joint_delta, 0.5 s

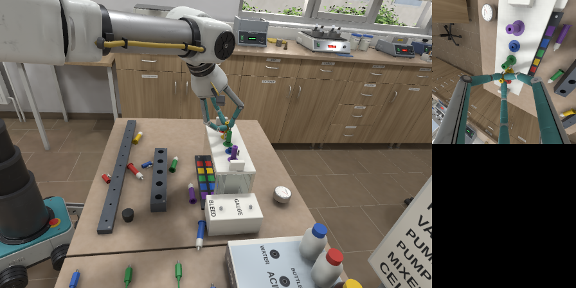R joints 103 87 -109 93 -89 52 52, 570 -501 181, 50 7 -86, -61 74 -29, 9, tips 0 -12 199, 6 3 199, -11 7 200. Torso joints 391. Base. Camera 151 -961 526, 54 63 -55, 80 -59 10

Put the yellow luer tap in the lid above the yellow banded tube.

R497499502503488500506491t500506499i499499499m505494498 B500500500
